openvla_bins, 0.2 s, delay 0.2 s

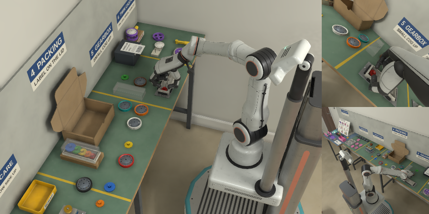R 17 -97 1978, -4 69 72, -99 -11 6, 16, tips 24 40 154, 24 92 157, 9 63 92, -14 59 82, -32 59 74. Base. Camera 1380, -1 -69 -72

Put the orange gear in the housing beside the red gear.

120 133 106 128 130 130 26 128 128 128 128 128 127 128 128 133 128 128 131 128 127 131 128 128 128
